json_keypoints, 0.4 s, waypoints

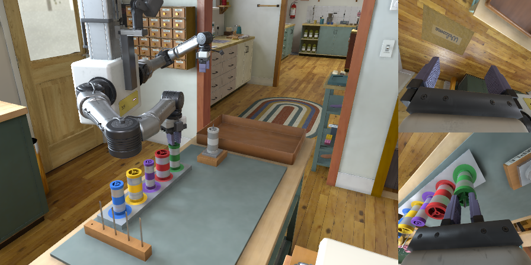R 359 -180 981, 0 0 -100, 65 76 0, 20. L 345 517 1136, 0 0 -100, 0 -100 0, 94. Base. Camera 698 -1266 1513, -19 90 -40, 98 21 0
{"right": {"points": [358.7, -179.7, 1101.1, 345.8, -194.7, 981.1, 371.9, -164.6, 981.2]}, "left": {"points": [345.0, 516.7, 1255.7, 345.0, 459.7, 1135.7, 345.1, 573.7, 1135.7]}, "base": [0.0, 0.0, 0.000]}

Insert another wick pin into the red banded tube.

{"right": {"points": [355.8, -194.3, 1137.7, 342.9, -209.4, 1017.7, 369.0, -179.2, 1017.7]}, "left": {"points": [345.0, 516.7, 1255.4, 345.0, 459.7, 1135.5, 345.1, 573.7, 1135.4]}}
